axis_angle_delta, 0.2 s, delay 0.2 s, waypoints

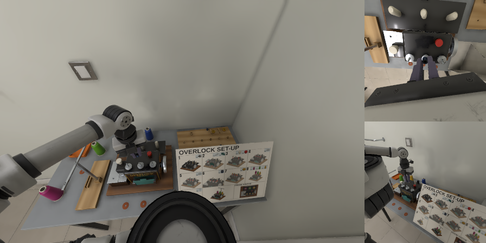R 533 193 218, 0 0 -100, 37 -93 0, 14. Base. Camera 250 -1 715, 69 -1 -72, -1 -100 0

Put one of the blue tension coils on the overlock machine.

position: -1.6 3.5 -0.1; rotation: 0.66 0.39 0.64 0.4; gripper: 0.0
base: 0.0 0.1 0.0
